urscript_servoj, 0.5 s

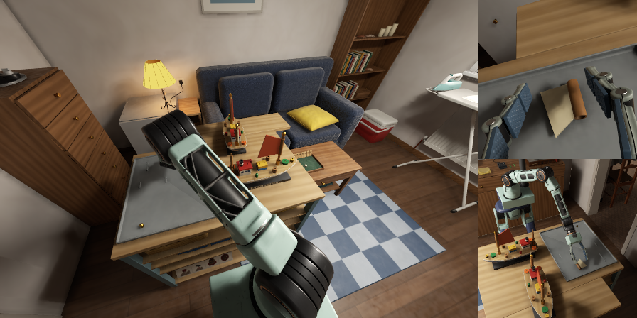R joints -32 61 -8 84 53 -23 -29, 759 257 891, 82 1 -58, 1 -100 1, 76. Torso joints 393. Base. Head -16 45. Camera -2 113 1532, 68 -19 -71, -27 -96 0
servoj([-0.5635, 1.0575, -0.1369, 1.4696, 0.9329, -0.3989, -0.5074])
rq_move(115)
set_torso([0.393])
set_base([0.000, 0.000, 0.0000])
set_head([-0.2770, 0.7846])

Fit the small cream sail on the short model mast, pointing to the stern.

servoj([-0.5514, 1.1277, -0.1219, 1.4200, 0.9093, -0.4102, -0.4820])
